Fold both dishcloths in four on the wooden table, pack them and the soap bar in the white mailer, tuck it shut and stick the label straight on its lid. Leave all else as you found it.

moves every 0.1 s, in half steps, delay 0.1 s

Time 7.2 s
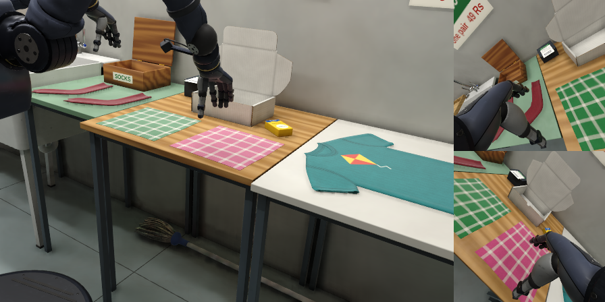C523 R491579509500600500534500594096t515488623i521606624m504606625r487607622l472604602e448469453 L402553584500600500466500406096t515512623i521394624m504394625r487393622l472396602e318522585

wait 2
Re507500495 Le500498500
R500502500e515498490 L500502500e499494503
Re522496485 Le497490503
Re525496482 Le497488503
Re528498478 Le497486503
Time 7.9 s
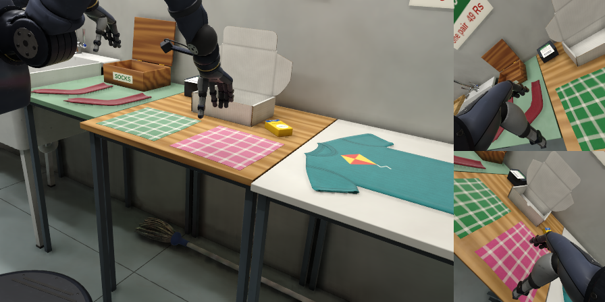C523 R491579509500600500534500594096t515488623i521606624m504606625r487607622l472604602e450469451 L402553584500600500466500406096t515512623i521394624m504394625r487393622l472396602e318521586

Re531498475 Le497484503
Re533500474 Le497482503
Re533500474 Le497482503
Re531502475 Le497482503
Re529504476 Le497482503
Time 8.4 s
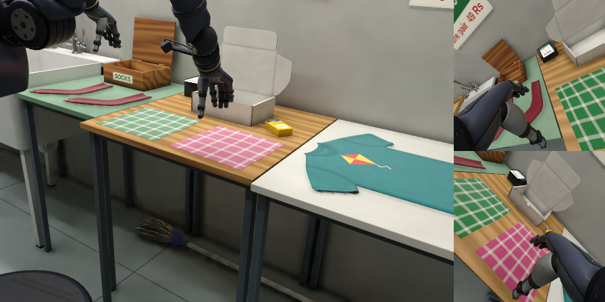C523 R491579509500600500534500594096t515488623i521606624m504606625r487607622l472604602e458468445 L402553584500600500466500406096t515512623i521394624m504394625r487393622l472396602e318516587

Re527506476 Le498482501
Re524504480 L500498500e498484501
R500498500e519504482 Le498486501
Re512502487 Le498488501
Re507502491 Le498492501
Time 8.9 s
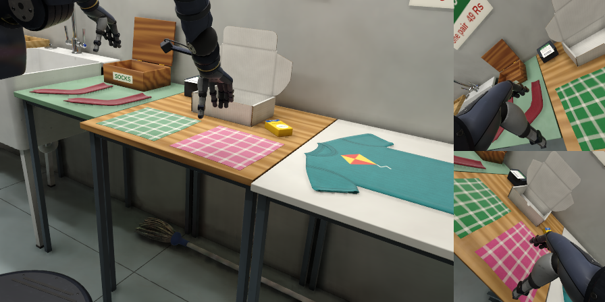C523 R491579509500600500534500594096t515488623i521606624m504606625r487607622l472604602e465469439 L402553584500600500466500406096t515512623i521394624m504394625r487393622l472396602e317512587

R498498501
hold
hold
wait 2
L499498498
B500500498
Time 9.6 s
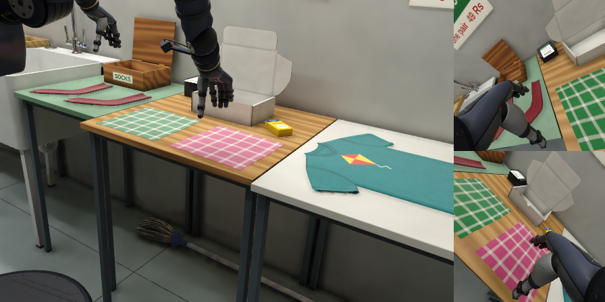C523 R491579509500600500534500594096t515488623i521606624m504606625r487607622l472604602e466470438 L402553584500600500466500406096t515512623i521394624m504394625r487393622l472396602e317511587

B500500493
B500500486
B500500479
R501500497 B500500473
B500500467
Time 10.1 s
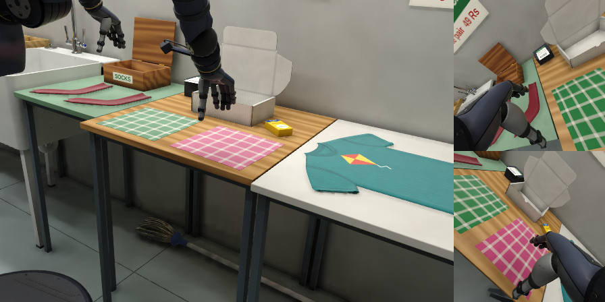C523 R493579500500600500540500592096t515488623i521606624m504606625r487607622l472604602e464470431 L409553580500600500460500408096t515512623i521394624m504394625r487393622l472396602e324511588

R501500497 B500500461
L502500499 B500500455
B500500449
R499498498 B500500444
B500500440
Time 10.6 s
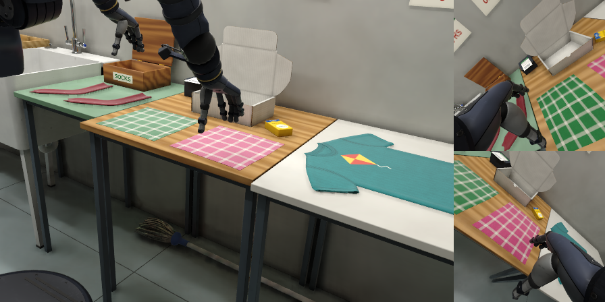C523 R496579477500600500553500585096t515488623i521606624m504606625r487607622l472604602e458470415 L425553569500600500447500415096t515512623i521394624m504394625r487393622l472396602e340511590

R499500498 B500500435
B500500431
B500500427
L499498498 B500500424
B500500421
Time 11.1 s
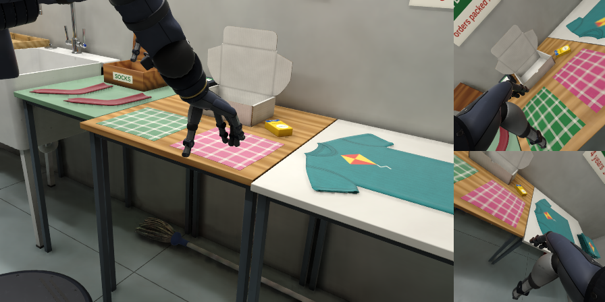C523 R491579433500600500575500566096t515488623i521606624m504606625r487607622l472604602e435470383 L449553542500600500425500434096t515512623i521394624m504394625r487393622l472396602e376511585

B500500419
R497498499 B500500417
L500500500 B500500415
B500500414
B500500414
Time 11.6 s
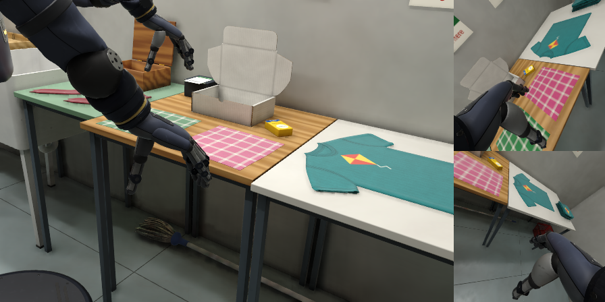C523 R474579394500600500590500543096t515488623i521606624m504606625r487607622l472604602e410469363 L464553509500600500410500457096t515512623i521394624m504394625r487393622l472396602e403511573

B500500414
B500500414
B500500416
B500500418
B500500420
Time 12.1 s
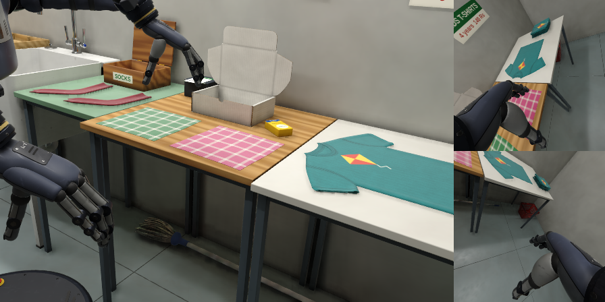C523 R440579353500600500600500509096t515488623i521606624m504606625r487607622l472604602e365469346 L470553465500600500400500491096t515512623i521394624m504394625r487393622l472396602e436511544

B500500422
B500500425
B500500429
B500500433
R501500502 B500500438
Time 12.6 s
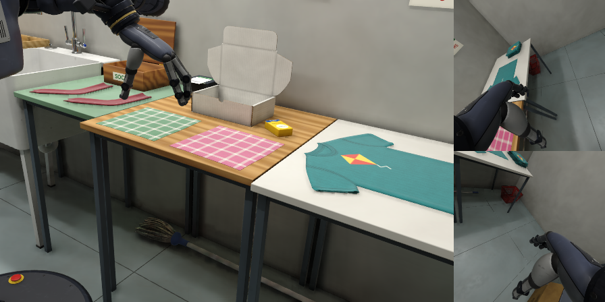C523 R407579333500600500599500484096t515488623i521606624m504606625r487607622l472604602e336469344 L464553434500600500401500516096t515512623i521394624m504394625r487393622l472396602e450511521

B500500442
B500500448
L501500502 B500500453
R503498501 B500500459
B500500464
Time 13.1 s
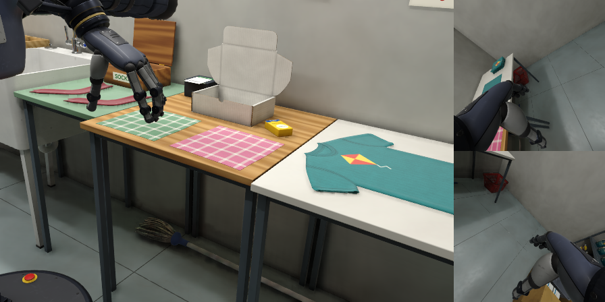C523 R378579323500600500594500465096t515488623i521606624m504606625r487607622l472604602e310470348 L455553410500600500406500535096t515512623i521394624m504394625r487393622l472396602e458511497

L501500502 B500500471
B500500477
B500500483
R503500501 L501500504 B500500490
B501500496
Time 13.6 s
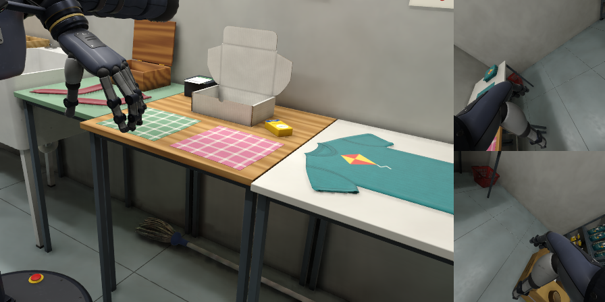C523 R364579320500600500590500456096t515488623i521606624m504606625r487607622l472604602e297470352 L448553400500600500410500544096t515512623i521394624m504394625r487393622l472396602e461511485

B508500500
B519500501
B532500501
B544500501
B553500501
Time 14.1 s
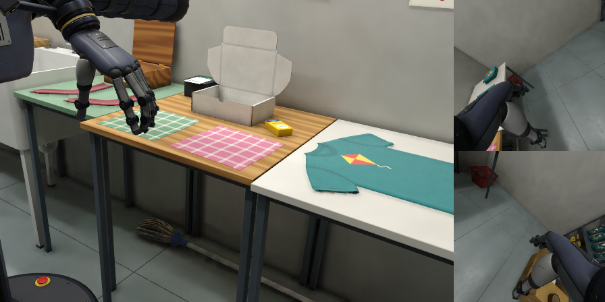C523 R373578316500600500590500456096t515488623i521606624m504606625r487607622l472604602e303470349 L457552397500600500410500544096t515512623i521394624m504394625r487393622l472396602e467511482

L506502498 B560500501
B563500501
B564500501
B561500502
B556500501
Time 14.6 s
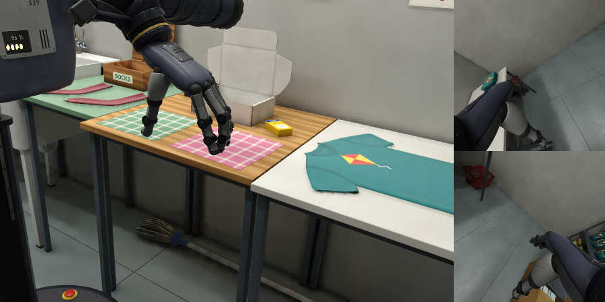C523 R403579301500600500590500456096t515488623i521606624m504606625r487607622l472604602e332470335 L487553382500600500410500544096t515512623i521394624m504394625r487393622l472396602e496511468

B548500501
B538500501
B526500501
B513500500
B503500502
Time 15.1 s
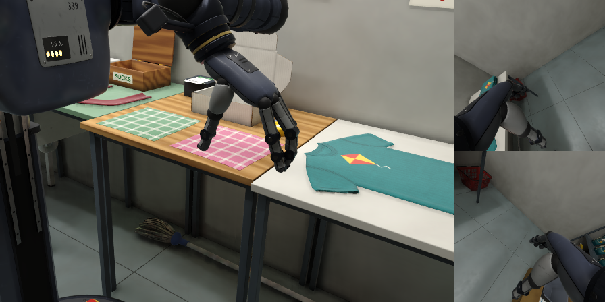C523 R423579292500600500590501457096t515488623i521606624m504606625r487607622l472604602e354470324 L507553373499600500410499543096t515512623i521394624m504394625r487393622l472396602e517511458

B499500509
B499500518
B500500527
R507500502 L507502502 B500500535
B500500543
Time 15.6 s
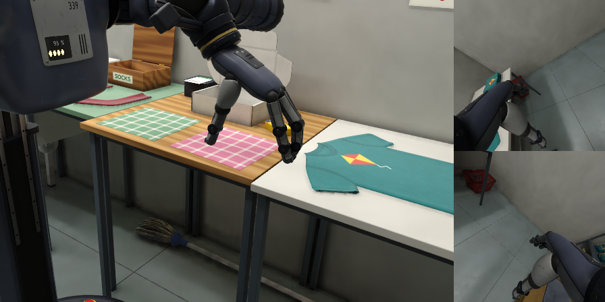C523 R434579295500600500593500464096t515488623i521606624m504606625r487607622l472604602e364470321 L511553382500600500407500536096t515512623i521394624m504394625r487393622l472396602e516511467

R501498502 B500500550
B500500556
B500500562
R503500501 B500500568
L501502502 B500500573
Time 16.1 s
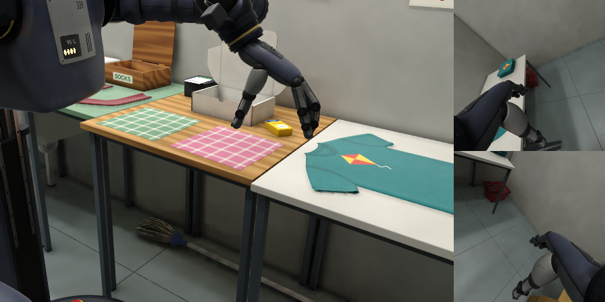C523 R462579304500600500598500482096t515488623i521606624m504606625r487607622l472604602e385470317 L521552404500600500402500518096t515512623i521394624m504394625r487393622l472396602e511511486

L500500504 B500500576
B500500579
B500500582
R500500500 B500500583
B500500584
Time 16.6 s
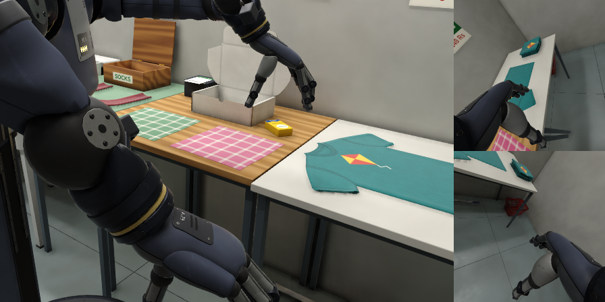C523 R500579328500600500599500511096t515488623i521606624m504606625r487607622l472604602e422470318 L527552441500600500401500489096t515512623i521394624m504394625r487393622l472396602e494511516

B500500583
B500500582
B500500579
B500500577
B500500573
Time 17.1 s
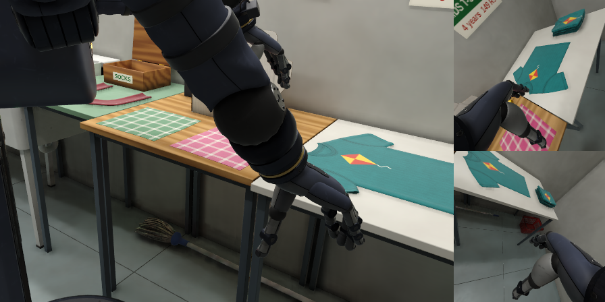C523 R530579364500600500591500541096t515488623i521606624m504606625r487607622l472604602e459470330 L522552480500600500409500459096t515512623i521394624m504394625r487393622l472396602e468511541

B500500568
B500500561
L499500498 B500500555
B500500549
R499500498 B500500542
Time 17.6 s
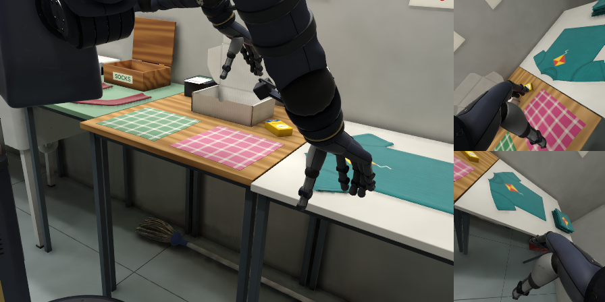C523 R545579397500600500579500561096t515488623i521606624m504606625r487607622l472604602e485470348 L510553507500600500421500439096t515512623i521394624m504394625r487393622l472396602e442511555

B500500534
R499500498 B500500526
L501498497 B500500517
R499500496 B500500509
L501500497
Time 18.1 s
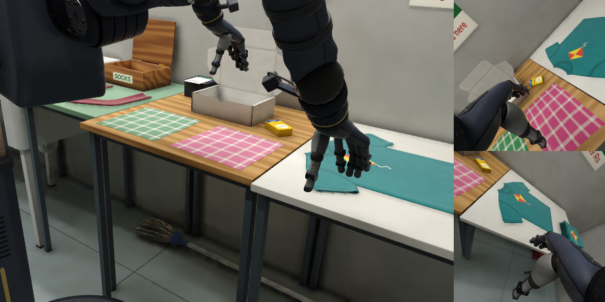C523 R549579412500600500572500569096t515488623i521606624m504606625r487607622l472604602e496470359 L503552518500600500428500431096t515512623i521394624m504394625r487393622l472396602e428511559

hold
hold
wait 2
L500502496497500499500
L500508489491498499500
L501518480481494501500e500514500
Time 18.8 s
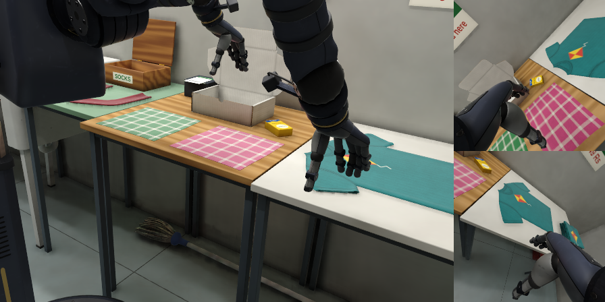C523 R549579411500600500572500569096t515488623i521606624m504606625r487607622l472604602e496470359 L503553517500600498428499431096t515512623i521394624m504394625r487393622l472396602e428511559

L503524471470492501500e500514500
L505530459461488500500e498522501
L505534448451484502500e496532501
L505534436441478504500e497538499
L506532429434472507500e494544500
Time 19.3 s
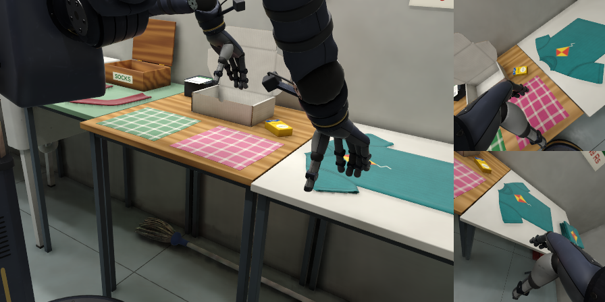C523 R549579411500600500572500569096t515488623i521606624m504606625r487607622l472604602e496470359 L504560505501593464436473428096t515512623i521394624m504394625r487393622l472396602e428516559

L508524422425466510500e491550499
L511514420415458514500e488556498
L516504421407450520500e489560494
L523494428400442529500e486562493
L532482440394436537500e485566489
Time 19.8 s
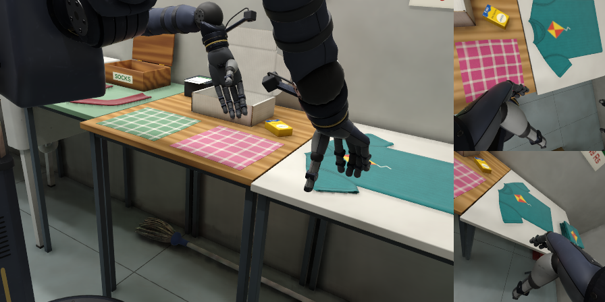C523 R549579411500600500572500569096t515488623i521606624m504606625r487607622l472604602e496470359 L508563482517544412469417453096t515512623i521394624m504394625r487393622l472396602e426530557

R501500502 L542474460389432546500e481570486
L548460479387432551500e478562487
L544442498391438552500e479540495
L537420511397446549500e483514505
L530408521400452551500e485498512
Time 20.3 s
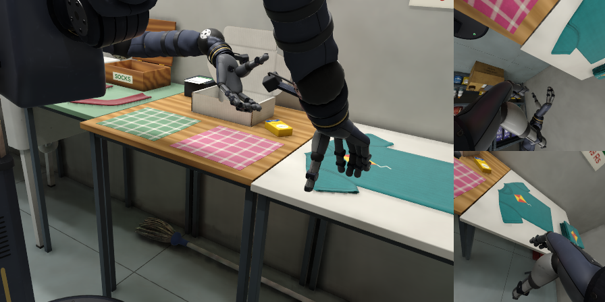C523 R549579412500600500572500569096t515488623i521606624m504606625r487607622l472604602e496470359 L521549475567475430515412545096t515512623i521394624m504394625r487393622l472396602e422545555

L528412532400456552500e489488515
L527424541398460558500e490484517
L525440552397462560500e489486515
L524460560397462565500
L519482564397464566500
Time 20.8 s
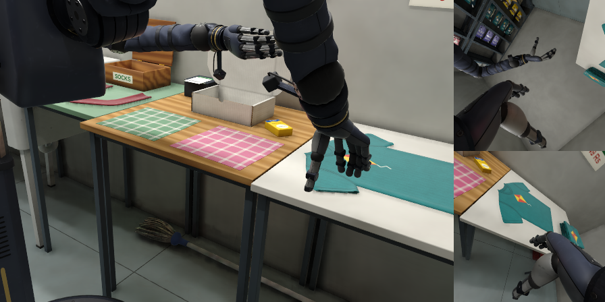C523 R549579412500600500572500569096t515488623i521606624m504606625r487607622l472604602e496470359 L531529490599490494507506600096t515512623i521394624m504394625r487393622l472396602e418541559

L512502564397464566500
L506520558399464566500
R499500498 L497536553404462566500
L486552551408460567500e488484513
R500498500 L473564558417454563500e481482518
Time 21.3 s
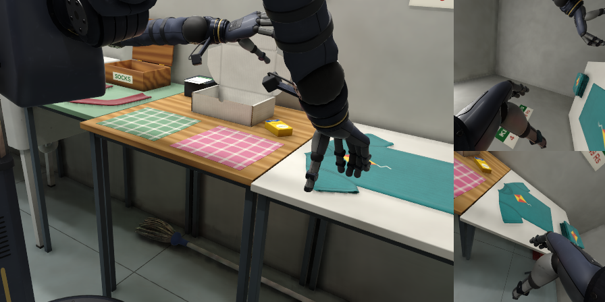C523 R549579411500600500572500569096t515488623i521606624m504606625r487607622l472604602e496470359 L532537505587549508456568559096t515512623i521394624m504394625r487393622l472396602e416538562

L459572570437450557500e475490518
L447578579453448551500e468492521
L438576583465448546500e463494521
R498500501 L431572577472450543500e464496518
L425566566477452539500e467498515
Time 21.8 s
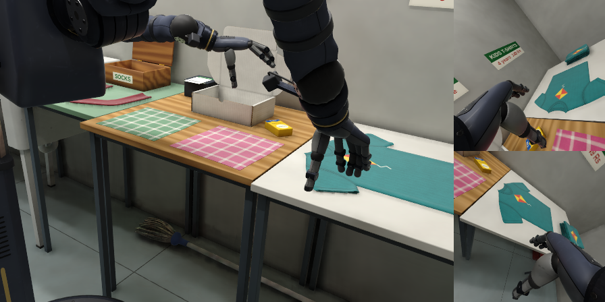C523 R549579412500600500572500569096t515488623i521606624m504606625r487607622l472604602e496470359 L517558524549587505414550493096t515512623i521394624m504394625r487393622l472396602e408536567

L422560559482456535500e469494514
L424554552484458534500e473494513
L425546545487462531500e476494510
L429536537489466528500e476494510
L435530530492470524500e480494508
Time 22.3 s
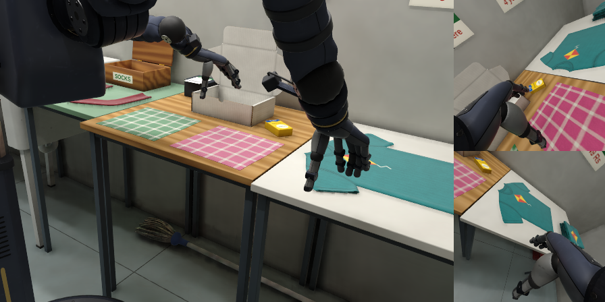C523 R549579412500600500572500569096t515488623i521606624m504606625r487607622l472604602e496470359 L496573538519598502414517452096t515512623i521394624m504394625r487393622l472396602e399535571

L443524525495474521500
L454518520498480518500
L463514515497484514500
L471510509497488510500
L483506507500494506500
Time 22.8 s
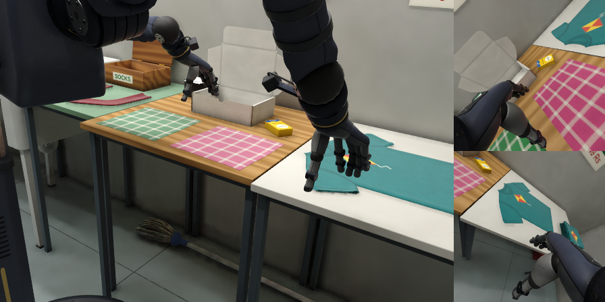C523 R549579412500600500572500569096t515488623i521606624m504606625r487607622l472604602e496470359 L481579544501600500425501434096t515512623i521394624m504394625r487393622l472396602e394535573

L493502503501498504500
hold
hold
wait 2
R501500502
R501504504
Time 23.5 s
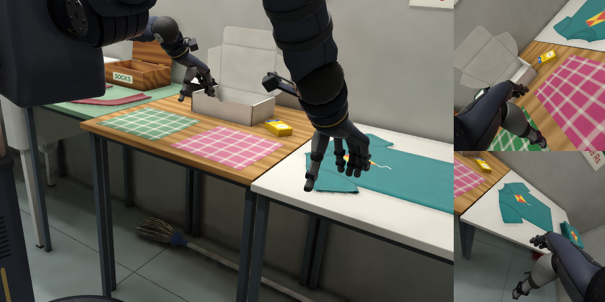C523 R549579412500600500572500569096t515488623i521606624m504606625r487607622l472604602e496470359 L480580544500600500426500433096t515512623i521394624m504394625r487393622l472396602e394535573

R504510509502502499500
R505516517504504500500
R507522528506504500500
R508526538506504500500
R508528548507504502500e520570481
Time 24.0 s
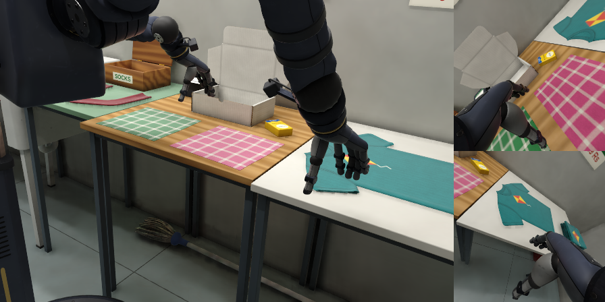C523 R551584418500600504574497567096t515488623i521606624m504606625r487607622l472604602e498480355 L480580544500600500426500433096t515512623i521394624m504394625r487393622l472396602e394535573

R509530561507502502500e524582484
R508530574507502502500e529592491
R505526588507500502500e536596503
R502520603507498502500e542600518
R498514615507494502500e544598530
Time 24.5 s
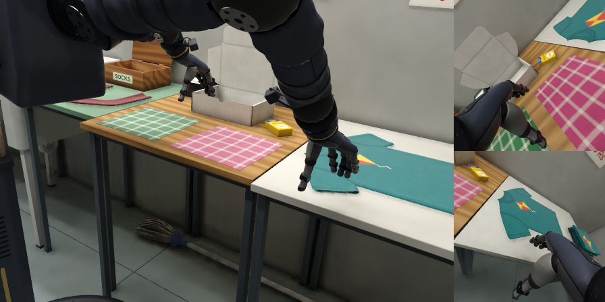C523 R552590436498599510575495566096t515488623i521606624m504606625r487607622l472604602e505499353 L480579544500600500426500433096t515512623i521394624m504394625r487393622l472396602e394535573

R492508621504490500500e546598546
R487504624501488502500e546590557
R480498624498484501500e548578571
R475490622497480499500e545566581
R468482616495478498500e541554587
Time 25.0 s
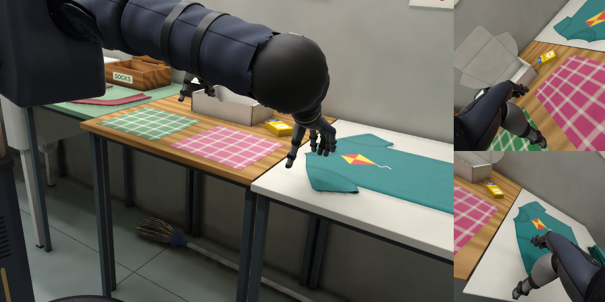C523 R549592469495599511567495574096t515488623i521606624m504606625r487607622l472604602e517524367 L480580544500600500426500433096t515512623i521394624m504394625r487393622l472396602e394535573

R462476610494478496500e536540587
R461472602494478496500
R461470591494478496500
R462470577493480494500
R465472563493482494500
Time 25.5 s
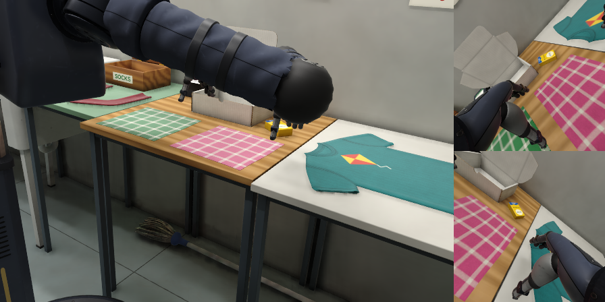C523 R538584498497600503549499587096t515488623i521606624m504606625r487607622l472604602e528536394 L480580544500600500426500433096t515512623i521394624m504394625r487393622l472396602e394535573

R469474551496486495500
R476480537497490497500
R485486523497492499500
R494492511
hold
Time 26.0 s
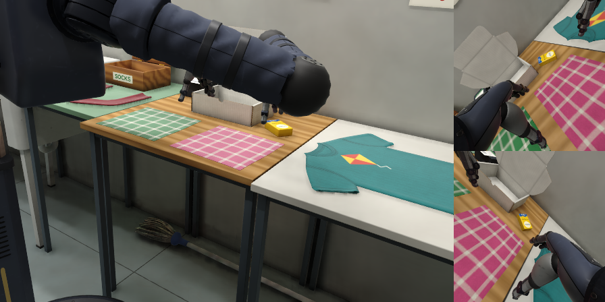C523 R533580507500600500541501591096t515488623i521606624m504606625r487607622l472604602e530536404 L480580544500600500426500433096t515512623i521394624m504394625r487393622l472396602e394535573

R498500501
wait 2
R496510501t500507501i500493501m500492500r500493500l500495503 L502508499t500493501i500507501m500508500r500508500l500505503
R494518502t500512501i500488501m500488500r500488500l500491505 L506518498t500489501i500512501m500512500r500512500l500509505
R493522503t500512501i500487501m500488500r500488500l500491504 L507522495t500488501i500513501m500512500r500512500l500509504
R493520505t500512500i500489500m500488500r500488500l501490504 L507522495t500488500i500512500m500512500r500512500l501510504
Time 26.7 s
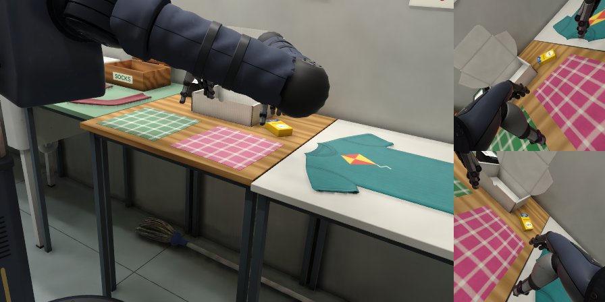C523 R532582507499600500541500591089t515494624i521598626m504599625r488600622l472600605e529537405 L481581544500600500426500433090t515506624i521402626m504401625r488400622l472400605e394536573

R493522505t500512500i500489500m500488500r500488500l501492503 L507522495t500488500i500512500m500512500r500512500l501508503e507504497
R493522505t500513500i500489500m500488500r500488500l500489502 L507522495t500487500i500511500m500512500r500512500l500511502
R493522503t500511500i500489500m500489500r500489500l500493501 L507520495t500493500i500506500r500507500l500507501
R493522503t500508500i500497500m500498500r500495500l500494500 L506522493t500491500i500503500m500502500r500505500l500507500
R493522505501500497500t500501500i500498500m500497500r500498500l500499500 L507520495t500499500i500503500m500503500r500503500l500501500
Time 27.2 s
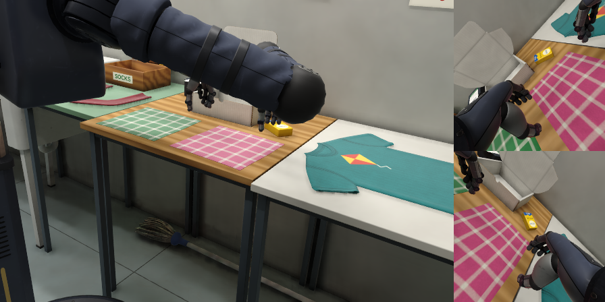C523 R530587509499600500541500591053t515513624i521580626m504581625r488581622l472584610e528540406 L482587543500600500426500433055t515488624i521419626m504418625r488418622l472416610e396538571

R493522505t500502500i500497500m500498500r500498500l500496500 L506520498t500497500i500504500m500504500r500504500l500504500
R493522503t501513498i500490499m500494499 L505522496t500493499i500505499m500503499
R493522503t500503500i500498500m500499500 L507522495t501480497i500510499m500506499
R493520505t500498500m500499500 L507520495t500498500i500502500m500501500
R493520505i500504500m500501500 L505520496t500506501i500497501
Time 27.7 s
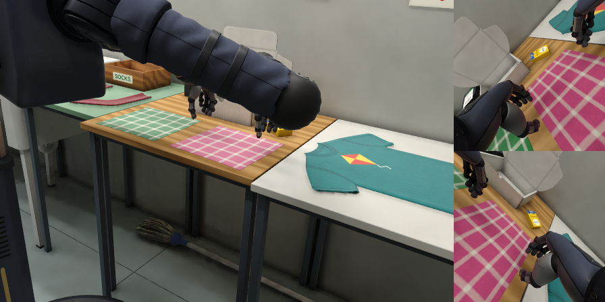C523 R529593510501600500541500591036t516523624i521573625m504576625r488578622l472580609e527543407 L484593542500600500426500433039t515478624i521426625m504423625r488422622l472421609e398542570

R495520504 L505522496
R494520502 L506520498i500497500
R494520502 L504518499
R494522502 L503520497
R495530504 L505530496
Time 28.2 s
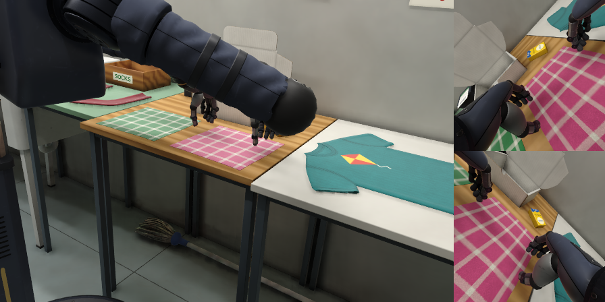C523 R527600511501600500541500591045t515517624i521576625m504577625r488577622l472579609e526547408 L486599541500600500426500433045t515483625i521423625m504423625r488423622l472421609e399545568

R496540501e495510504 L503540497e503512492
R498542501 L502542499
R500536500 L502538499
R498524501 L499524498
R499512498
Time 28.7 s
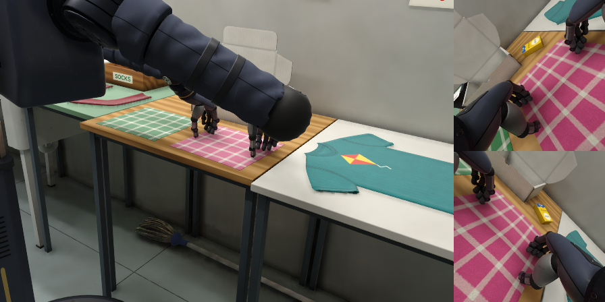C523 R526608511500600501541499591045t515516624i521576625m504577625r488577622l472579609e525549409 L487608540500600500426500433046t515484625i521423625m504423625r488423622l472421609e399548566

hold
hold
Rt501505500i500496500m500497500r500496500l500497500 Lt501496500i500504500m500504500r500504500l500503500
Rm500496500r500495500l500496500 Lt501495500i500505500r500505500l500504500
Ri500496500r500495500 Lm500505500r500505500l500504500
